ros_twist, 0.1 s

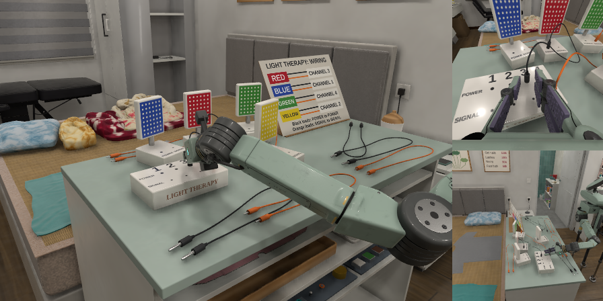R 763 454 937, 85 -27 -45, -29 -96 2, 27. Base. Camera 51 897 1272, 74 -57 -36, -61 -80 1

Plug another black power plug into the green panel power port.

twist: {linear: {x: -0.112, y: -0.124, z: 0.143}, angular: {x: 0.20, y: 0.41, z: -0.40}}
gripper: {position: 0.029}
cmd_vel: {linear: {x: 0.000, y: 0.000}, angular: {z: 0.00}}
